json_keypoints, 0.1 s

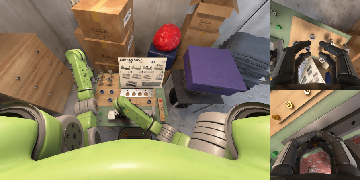R 278 83 48, 0 0 -100, -50 -86 0, 0, tips 19 -5 145, 18 8 145, -18 12 145, -18 -12 145. L 510 341 189, 0 0 -100, 94 34 0, 22, tips 18 19 146, 18 -19 146, -18 -19 146, -18 19 146. Base. Head 0 62. Camera 97 1 811, 47 0 -88, 0 -100 0
{"right": {"points": [277.8, 82.9, 168.2, 283.1, 91.5, 48.2, 273.0, 74.3, 48.2], "thumb": [18.7, -4.8, 144.6], "index": [18.4, 7.8, 144.9], "middle": [-18.4, 12.5, 145.4], "ring": [-18.4, -12.5, 144.9]}, "left": {"points": [509.6, 341.0, 309.1, 529.6, 348.0, 189.1, 490.4, 334.0, 189.0], "thumb": [18.4, 18.8, 146.0], "index": [18.4, -18.9, 146.3], "middle": [-18.4, -18.9, 146.3], "ring": [-18.4, 18.8, 146.3]}, "base": [0.0, 0.0, 0.000], "head": [-0.002, 1.083]}

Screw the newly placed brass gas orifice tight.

{"right": {"points": [275.9, 80.8, 169.7, 282.7, 88.0, 49.7, 269.2, 73.2, 49.7], "thumb": [18.7, -2.1, 143.2], "index": [18.4, 2.5, 142.6], "middle": [-18.4, -2.6, 138.4], "ring": [-18.4, 0.8, 139.1]}, "left": {"points": [509.7, 341.2, 308.9, 529.8, 348.1, 188.9, 490.5, 334.1, 188.8], "thumb": [18.4, 18.9, 146.0], "index": [18.4, -19.0, 146.2], "middle": [-18.4, -19.0, 146.2], "ring": [-18.4, 18.9, 146.2]}, "base": [0.0, -0.1, 0.000]}
